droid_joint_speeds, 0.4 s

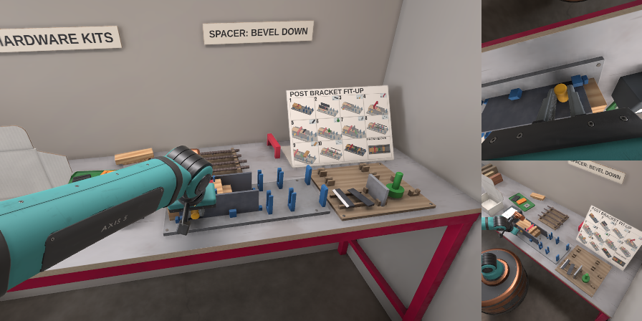R joints -19 -36 141 21 52 -45, 345 165 44, 29 40 -87, -81 59 0, 22. Camera 40 -315 510, 62 62 -49, 70 -72 -2

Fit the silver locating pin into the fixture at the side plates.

[-0.03, 0.00, 0.00, -0.04, -0.01, 0.04, 0.66]
